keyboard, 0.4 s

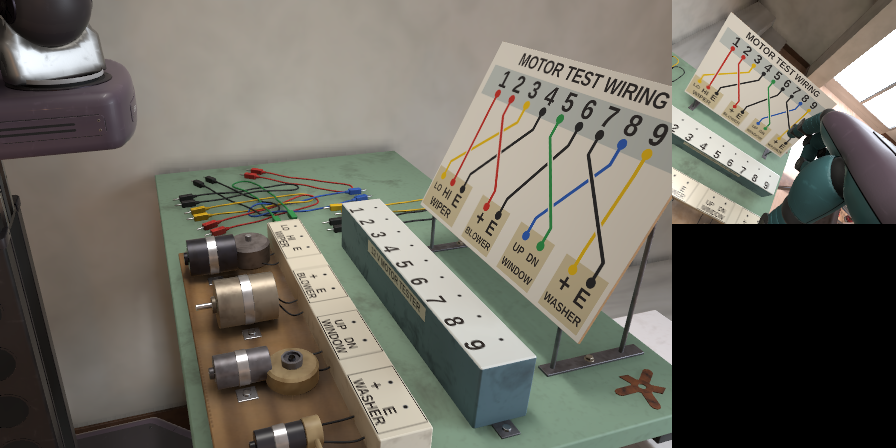R -4 27 645, 0 100 0, 94 0 33, 71, tips 15 -12 123, 16 105 124, 6 44 79, -10 40 72, -22 38 67. Base. Camera 489, 0 43 90, 100 0 0

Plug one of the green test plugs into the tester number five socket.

> d1 f13 s2 x16 thumb 0 12 1 index -1 -11 1 middle 0 1 -4 ring 0 1 -3 little 1 1 -1
